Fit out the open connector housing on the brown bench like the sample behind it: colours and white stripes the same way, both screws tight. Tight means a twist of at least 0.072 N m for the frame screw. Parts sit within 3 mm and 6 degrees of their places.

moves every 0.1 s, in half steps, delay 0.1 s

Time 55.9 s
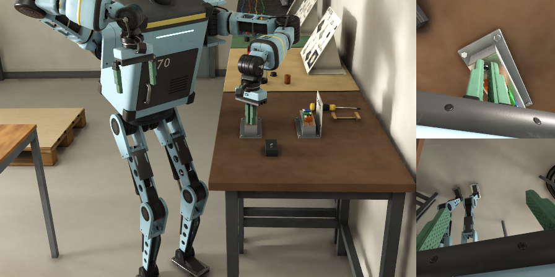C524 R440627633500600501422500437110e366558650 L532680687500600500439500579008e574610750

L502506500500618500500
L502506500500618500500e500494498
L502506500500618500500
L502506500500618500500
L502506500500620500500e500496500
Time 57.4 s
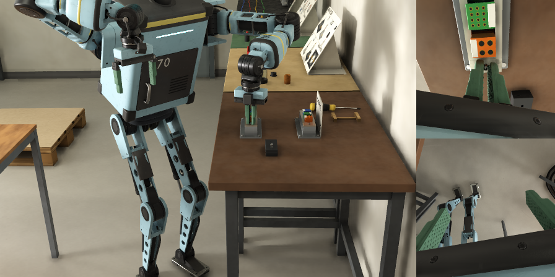C524 R440627633500600501422500437110e366558650 L532680687500600499593500462008e574607750

L502504500500404500505
L502504500500384500500
L500500500500384500500e500502500
L500500500500384498500
L498498500500382498500
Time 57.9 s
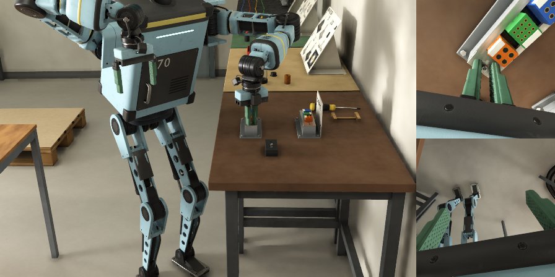C524 R440627633500600501422500437110e366558650 L533681687500600500588500548013e574608750

L498498500500382500500e500502500
L500500500500384500500
L502500500500384500500
L500500500500382500500e500502500
L500500500500382500500
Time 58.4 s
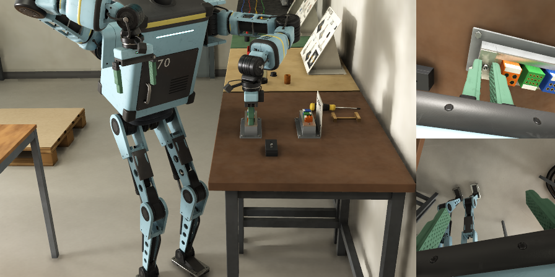C524 R440627633500600501422500437110e366558650 L533680687500600500497500600013e574609750

L500500500500384500500
L500502500500384500500e500504500
L500500500500384498500
L500500500500382498500
L500500500500382500500e500504500
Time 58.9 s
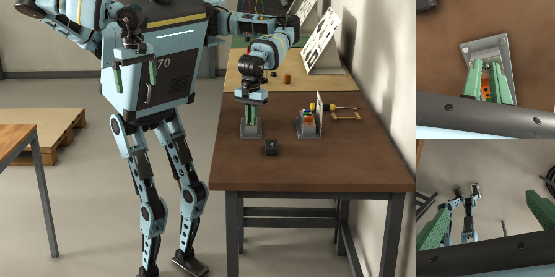C524 R440627633500600501422500437110e366558650 L533680687501600500410501544013e574609750

L500500500500382500500
L500500500500384500500
L500502500500384500500e500504502
L500502500500384500500
L500500500500382500500
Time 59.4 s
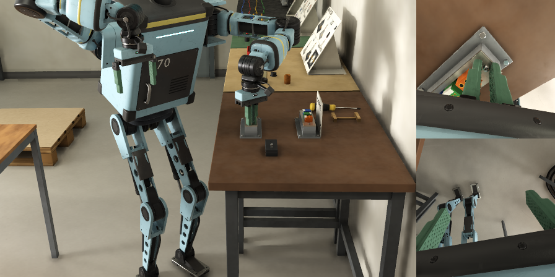C524 R440627633500600501422500437110e366558650 L533680687500600500420500440013e574611751

L500500500500384500500e500506502
L500498500498382498500
L500500500500382498500e500504500
L500502500500384500500
L500500500498390500500
